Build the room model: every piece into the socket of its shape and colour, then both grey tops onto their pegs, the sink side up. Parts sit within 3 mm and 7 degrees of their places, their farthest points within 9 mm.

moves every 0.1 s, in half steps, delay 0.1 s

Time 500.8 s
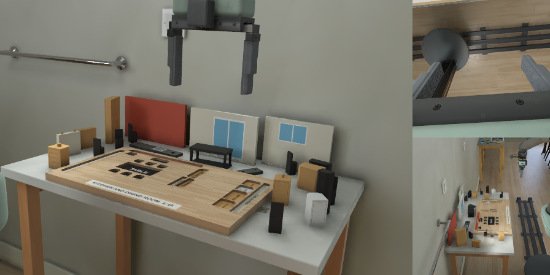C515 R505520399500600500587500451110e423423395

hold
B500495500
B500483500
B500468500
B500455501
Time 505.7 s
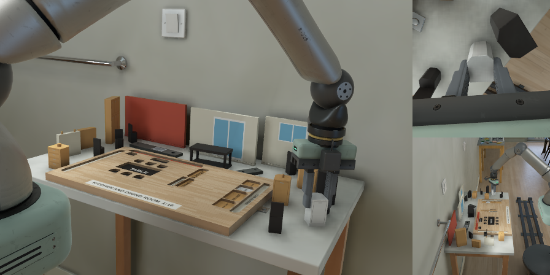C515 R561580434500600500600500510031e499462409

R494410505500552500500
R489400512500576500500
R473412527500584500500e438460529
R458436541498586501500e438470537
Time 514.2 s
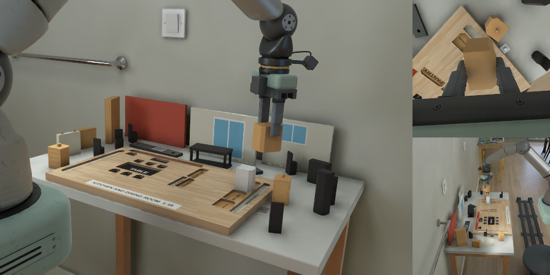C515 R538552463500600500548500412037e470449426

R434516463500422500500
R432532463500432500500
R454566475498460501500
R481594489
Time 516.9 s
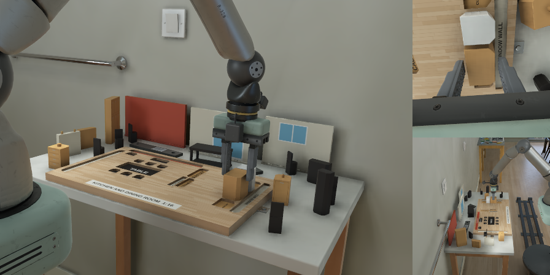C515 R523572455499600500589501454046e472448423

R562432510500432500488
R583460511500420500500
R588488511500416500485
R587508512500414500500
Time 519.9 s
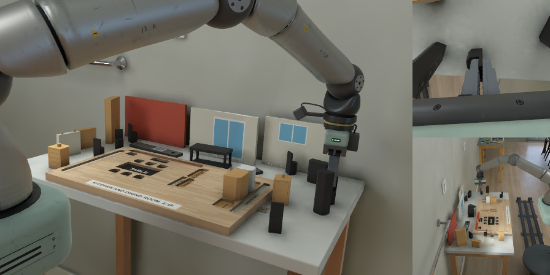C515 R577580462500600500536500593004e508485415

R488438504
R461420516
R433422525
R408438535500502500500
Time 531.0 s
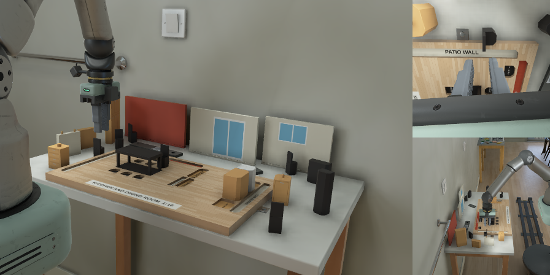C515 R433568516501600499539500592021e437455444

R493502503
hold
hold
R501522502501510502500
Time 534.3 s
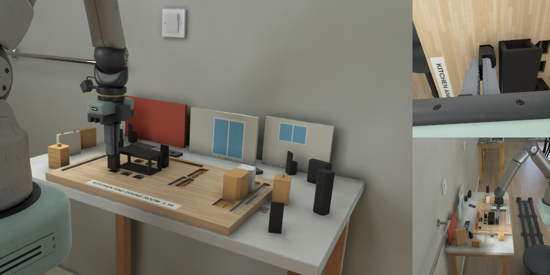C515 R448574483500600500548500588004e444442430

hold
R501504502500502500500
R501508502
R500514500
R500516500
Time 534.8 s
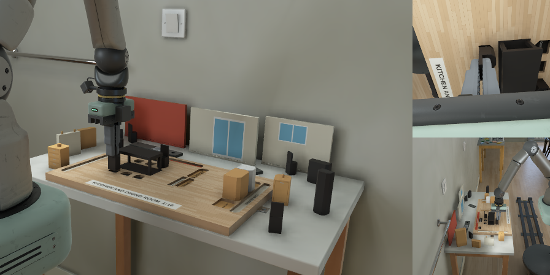C515 R449574484500600500549500587004e444443430

R500510500
hold
hold
R500502500499500498510
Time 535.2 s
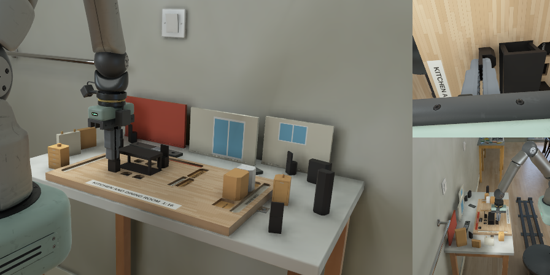C515 R449577483500600500549500587004e444444432

R500502500499500498509
hold
hold
hold
hold
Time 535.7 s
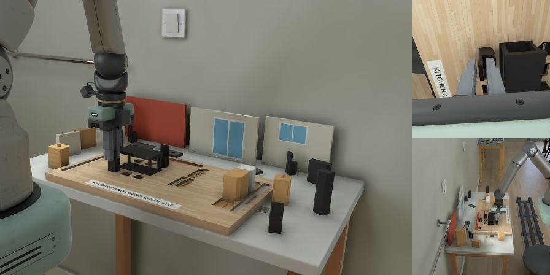C515 R449577483500600499549500587013e444444432

R500472500
R493446503
R461442516500498500500
R427456530500496500518
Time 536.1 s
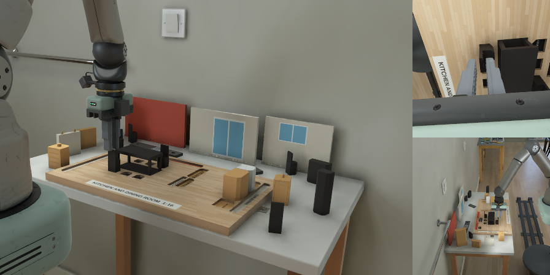C515 R447569484500600500549500587013e443441428

R403480539500494500500e448502508
R396500540500492500525
R394514541500492500500
R402518538500492500505
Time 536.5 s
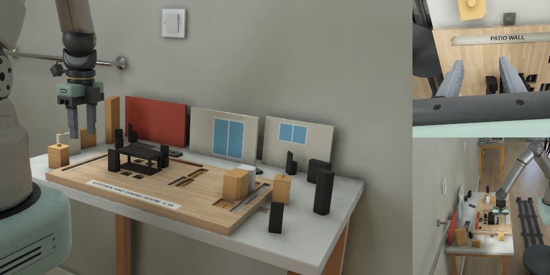C515 R426566493500600500544500590049e433441430

R424520530
R451520522
R478512510
R493504501501500502500
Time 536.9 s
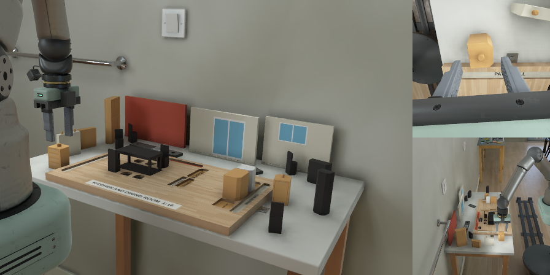C515 R411570499501600500542500591054e425447436

hold
hold
R501520502
R501540502
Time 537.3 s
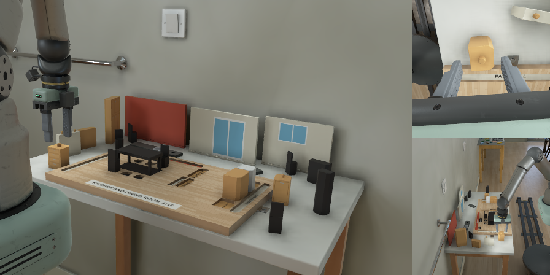C515 R411571499500600500542500591054e425447436

R501546502
R500540497
R500524500
R500508500
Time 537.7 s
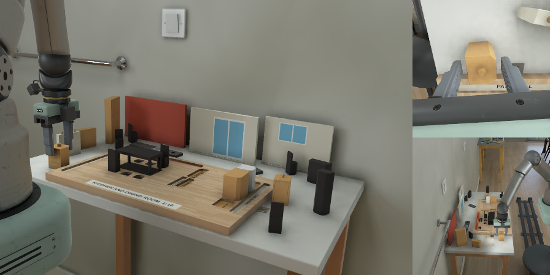C515 R411580498500600500542500591054e424452441

hold
R500498500500500500472
hold
hold
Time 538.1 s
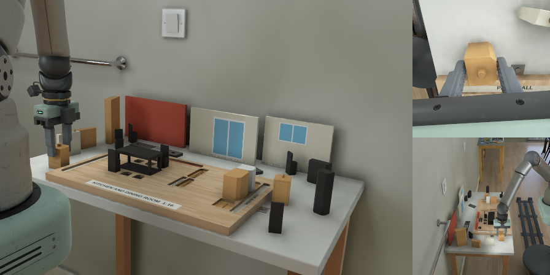C515 R411580499500600500542500591037e424452441

hold
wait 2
R505470496
R517440492
R539422479
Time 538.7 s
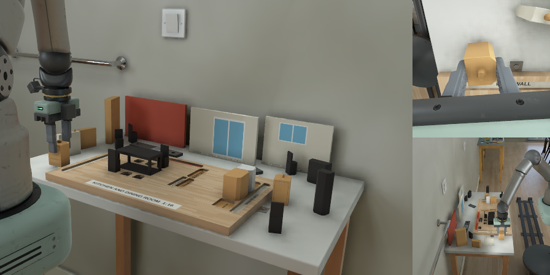C515 R412575498500600500542500591037e425451440

R563422467
R585432455498510501500
R595448449498520501500
R600464446499534498500
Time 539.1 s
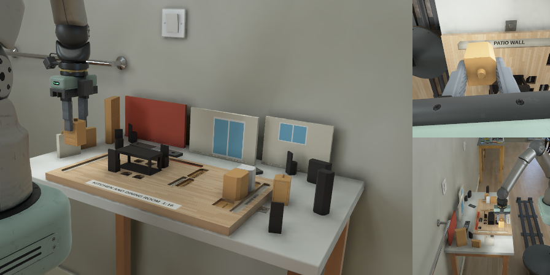C515 R427560490499600500546500589037e432439427

R603474446499546498500e518470452
R606480446500554500500
R607486445500560500500
R606490443499566498500
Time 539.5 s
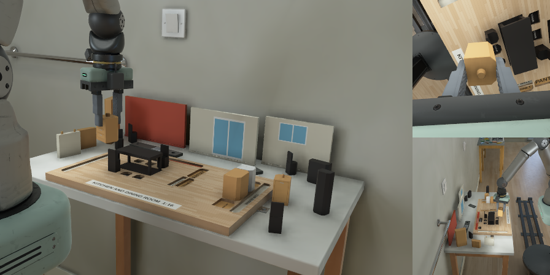C515 R450554478500600501575500566037e438432416

R606492443499568498500
R606494443500568500500
R607494445500568500500
R606498443499568498500
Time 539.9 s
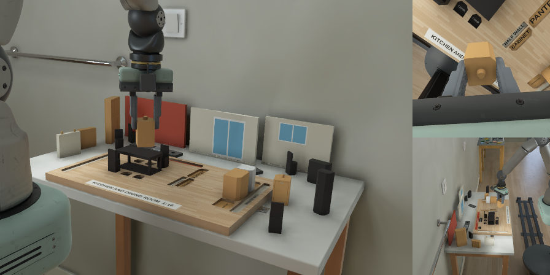C515 R474553465500600501598500519037e443430410

R606500443499564498500
R606502443500558500500
R607506445500554500500
R606512446500546500500
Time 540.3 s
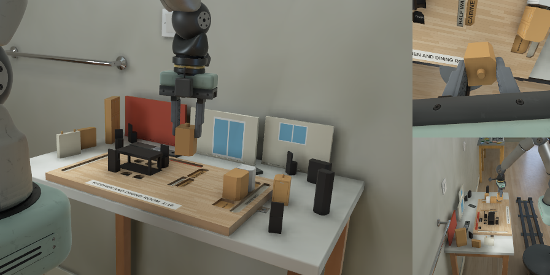C515 R498553453500600500596500471037e450430408

R597526448500534500500
R567560465499518498500
R533590484e552544546
R512584496e541540542
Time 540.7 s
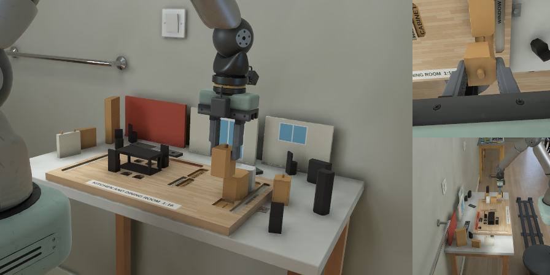C515 R516563443500600500587500451037e462436412

R502560499502500499500e528530526
R499530498
R500508500
R498500501
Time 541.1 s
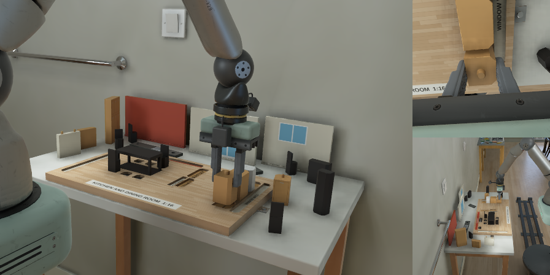C515 R516574443500600500587500451037e469442418

hold
hold
hold
R500504500
R500508500
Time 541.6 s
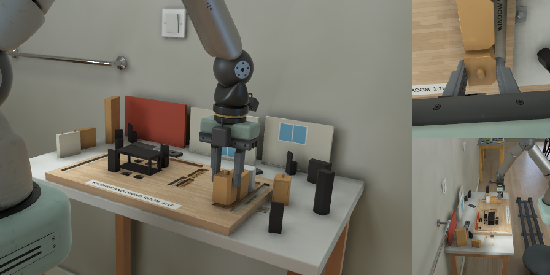C515 R516574443500600500587500451037e469442418

R500514500498500501500
R500516500
R500510500
hold
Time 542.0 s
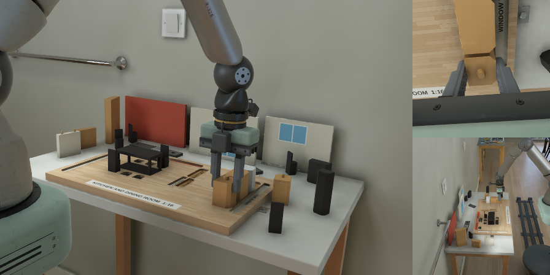C515 R516577443500600499587500451037e470444419

hold
R500500500500500500510
R500500500500500500509
hold
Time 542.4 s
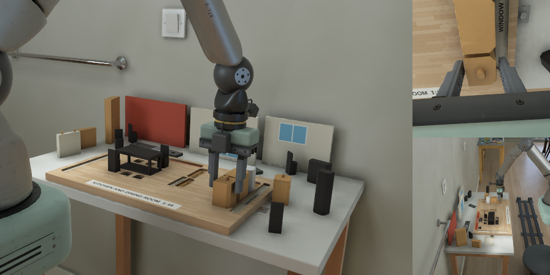C515 R516577443500600500587500451047e470444419

hold
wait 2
R500470500
R503442497500504500500
R519438482500528500500
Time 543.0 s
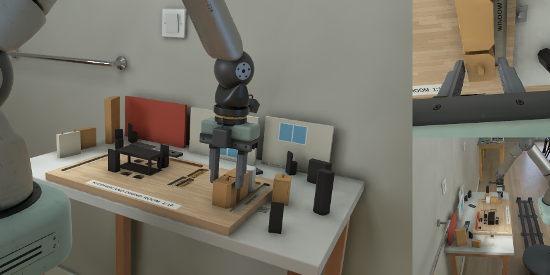C515 R516573443500600500587500451046e469443418

R539450466500554500491
R544470459500572500500
R543488461500584500494
R542500463500586500500
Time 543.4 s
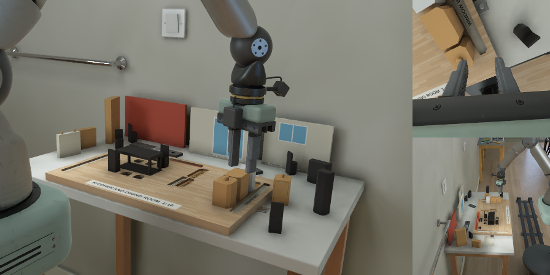C515 R524563436500600500557500418030e466439414

R544502462500586500494
R546510455499584498500
R551520454499576498497
R540532463500546500500
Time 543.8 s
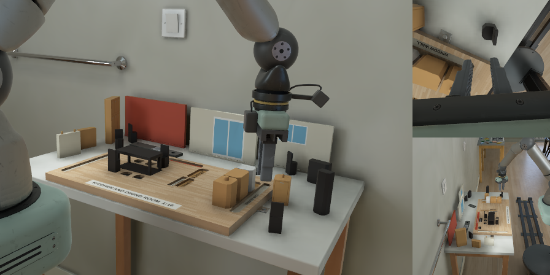C515 R534565427500600500496500400021e470442417

R527538476
R512526490
hold
hold
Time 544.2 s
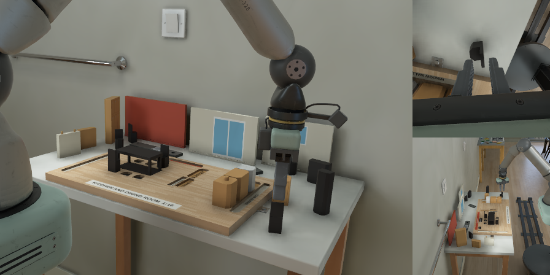C515 R540571422500600500483500401021e477448419

hold
hold
R499518498
R500536497e514520512
R502540499
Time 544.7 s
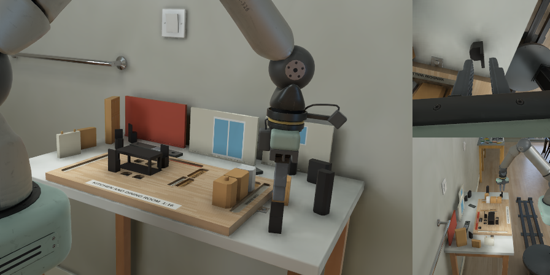C515 R539572422500600500483500401021e477448419

R500532500
R500518500
R500506500
hold
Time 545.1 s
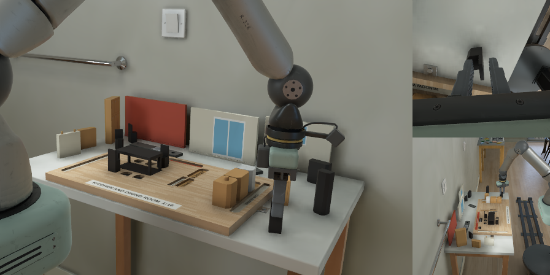C515 R539579422500600500483500401021e480452421

R500500500500500500479
hold
hold
hold
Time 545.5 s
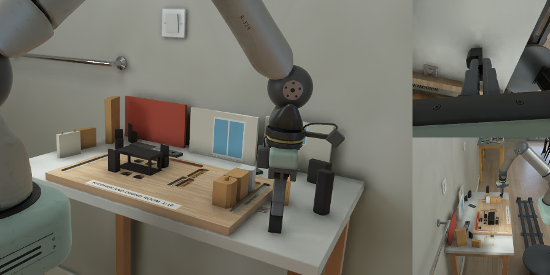C515 R539579422500600500483500401004e480452421

hold
hold
R497470503
R490438510
R477418529
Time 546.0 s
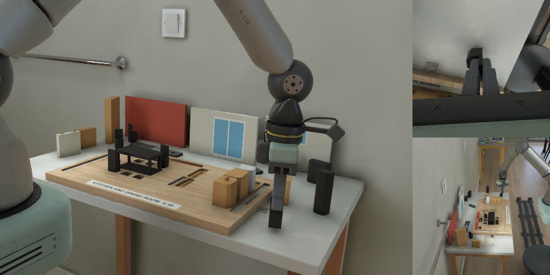C515 R539575422500600500483500401004e479451420

R460414550500496500500
R443426566500472500500
R433446577500446500500
R433466582498428501500
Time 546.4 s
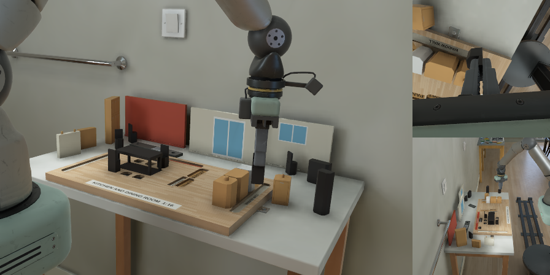C515 R529558434500600500498500400004e465440418

R433478579498418501500
R438488576500416500500
R441492570500416500500
R446494567501414502500e483496504
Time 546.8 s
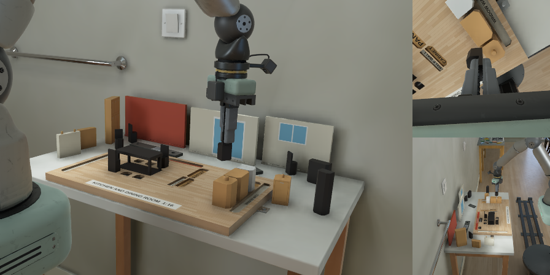C515 R514554452500600500557499418004e456436416

R446496564501416502500
R448496563500416500500
R448496562500414500500
R448496562501416502500
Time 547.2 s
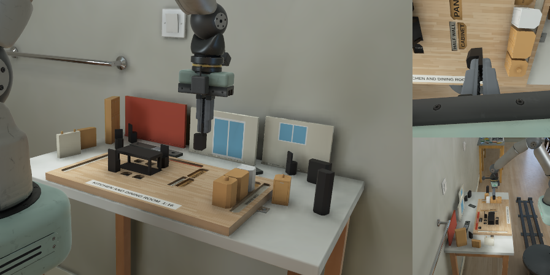C515 R502552466500600500596500471004e453436417

R446496564501416502500
R444498565500416500500
R443498569500416500500
R439500574500414500500
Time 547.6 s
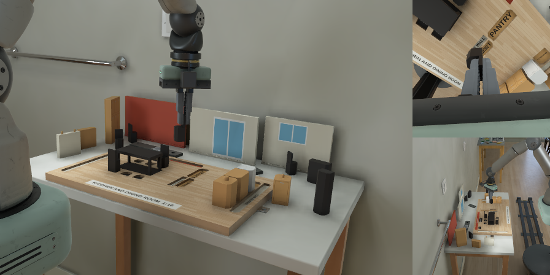C515 R490552480500600500594500535004e452437420

R433504579500416500500
R428514586501426502500
R431528583501440502500
R454562555502464499500
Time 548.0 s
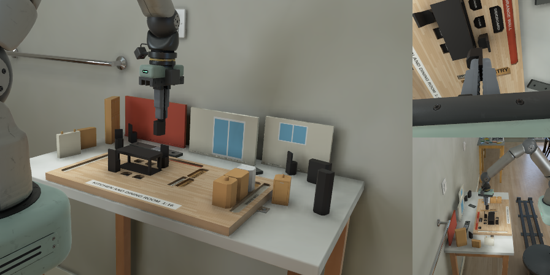C515 R475554498500600500557501582004e452442427

R480592523
R497588505e504542540
R500562500e501530527
R499532498500500500500
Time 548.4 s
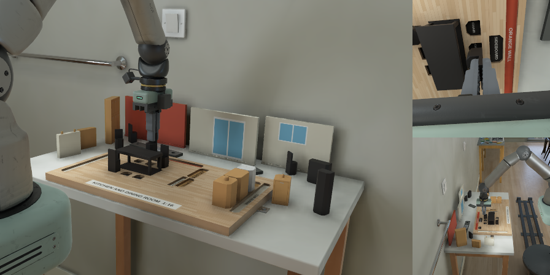C515 R470571504500600500548500587004e452452438

hold
hold
hold
R502502499
R502506499
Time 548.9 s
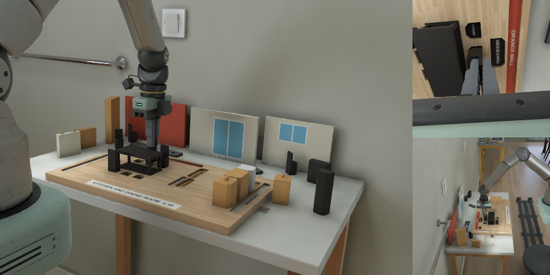C515 R470573504500600500548500588004e452454439

R500514500
R500516500
R500510500
hold
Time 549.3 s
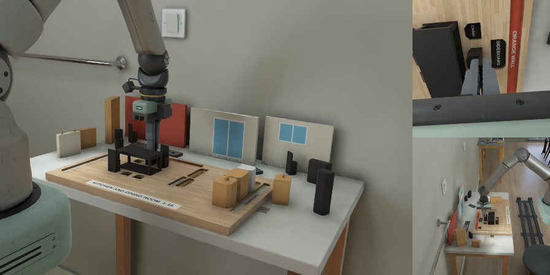C515 R470576504500600500548500587004e453455440

hold
R500500500500500500510
R500500500500500500509
hold
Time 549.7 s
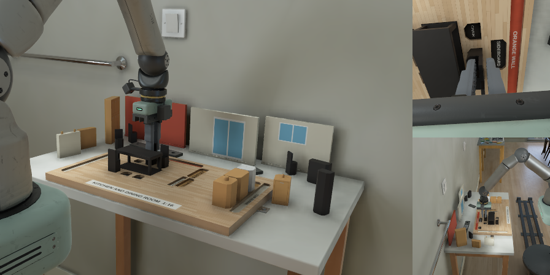C515 R470576504500600500548500587014e453455440

hold
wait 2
R500470500
R497436505501502502500
R485418532505508503500
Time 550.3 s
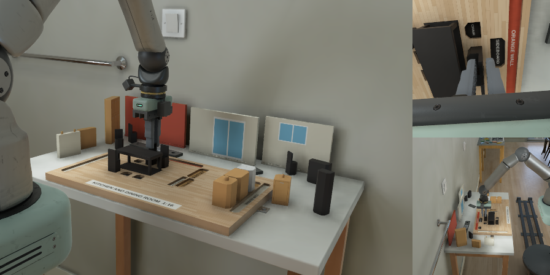C515 R470572504500600500549500587013e453454439

R473422565508516507500
R460448594510522510500
R454478612514526512500
R450500620516530513500
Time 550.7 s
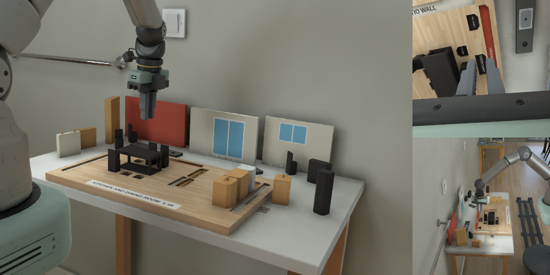C515 R464558520495600508560497580013e450452438

R447508619517532515500
R448514621517532517500
R450520620517530517500
R452530616513526516500
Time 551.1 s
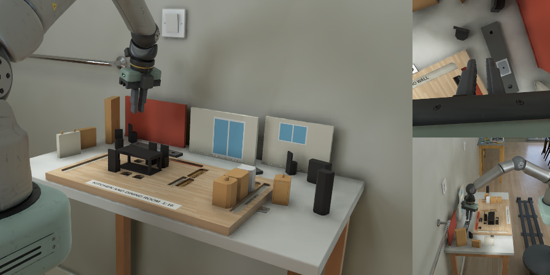C515 R452559546487597521578497563013e448466450

R454538606510520512500
R467546577508512509500
R484544544
R493528521
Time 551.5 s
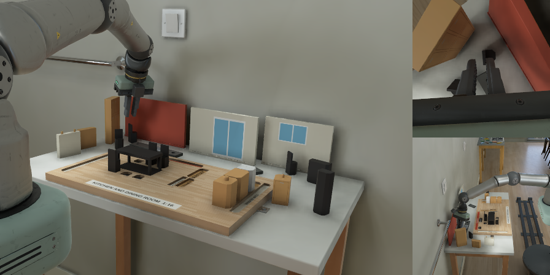C515 R444568566482594528585501553013e444491461

R498512507502500499500
hold
hold
R503520500
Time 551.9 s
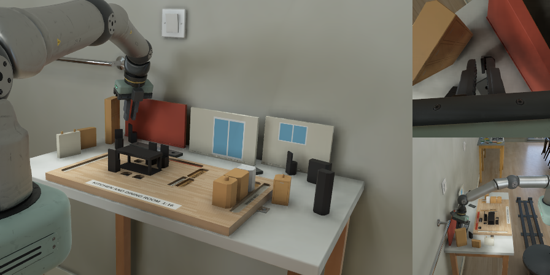C515 R443570567482594529585500553013e443497462

R504538502
R503544503
R501536502
R500522500
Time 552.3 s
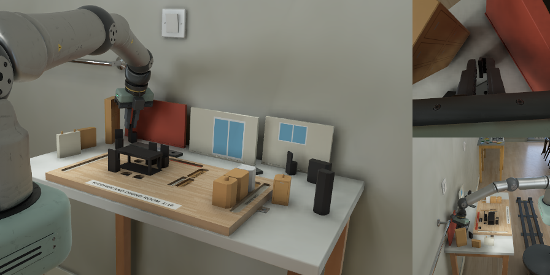C515 R444577568482594529585500553013e444502463

hold
hold
R500498500500500500487
hold
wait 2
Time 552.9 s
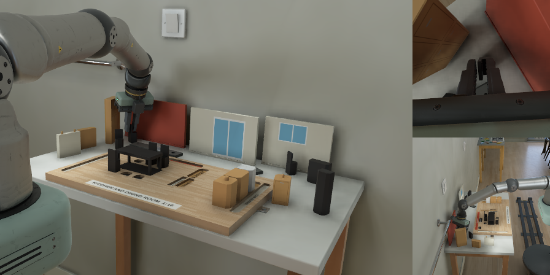C515 R444579568482594529585500553013e444503463

hold
hold
hold
hold
R500472497
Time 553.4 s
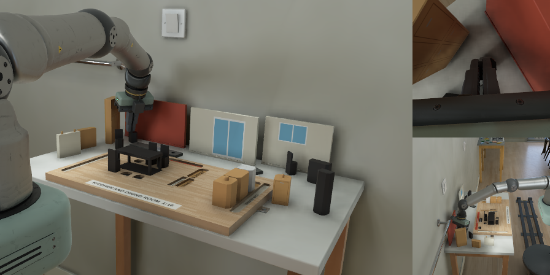C515 R444579568482594529585500553004e444503463

R501442489
R505428465
R509430441
R512438419500496500500e509366447
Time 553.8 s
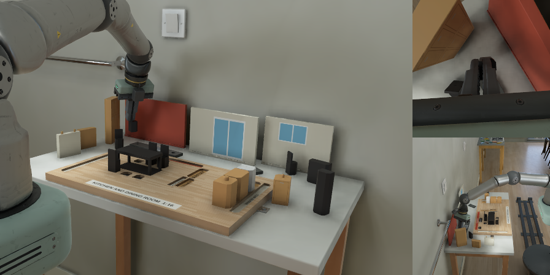C515 R445567562482594529585500553004e445490460

R514454399498492501500
R517470387497486500500
R516478382497480500500
R515484381497474500500
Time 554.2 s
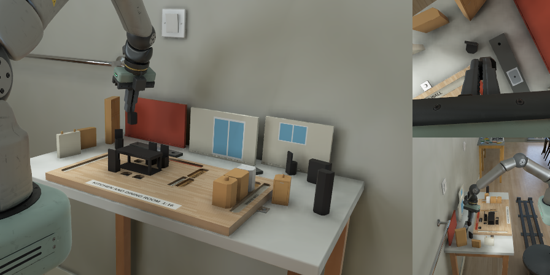C515 R448558540480594528581499559004e448462447

R515486381497472500500
R515486381497472500500
R515488381498470501500
R516492382498470501500
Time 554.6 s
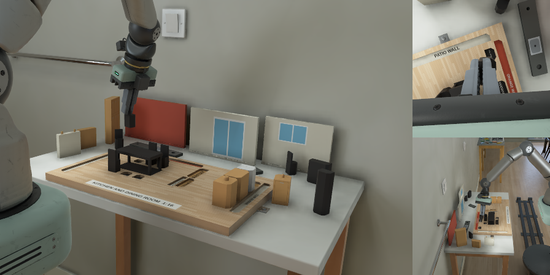C515 R451554514476594523567499574004e455446430

R516494382498474501500
R513502382498478501500
R516514385500480503500
R512548419500488503500
